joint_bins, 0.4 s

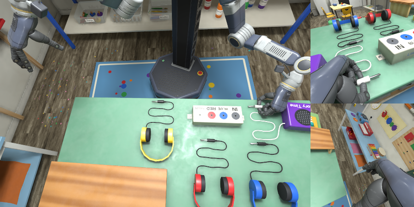R joints -27 96 45 56 -67 -92 2, 654 -194 367, 0 0 -100, 91 -41 0, 96, tips 15 -12 123, 21 106 124, 4 106 125, -13 107 122, -28 104 102. L joints 92 32 -30 71 61 -86 -30, 351 547 -4, 19 -46 -87, -93 -36 -1, 3, tips 18 -33 106, 19 -57 107, 6 -44 73, -10 -40 65, -21 -39 58. Torso joints 521. Base. Camera 786 325 765, -31 -27 -91, -45 89 -11

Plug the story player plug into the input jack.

128 128 128 129 128 128 127 255 128 128 128 128 128 128 128 128 128 128 128 128 128 128 128 129 127 127 143 122 125 133 0 128 127 127 128 130 127 128 128 126 128 128 125 129 127 126 128 128 128 128
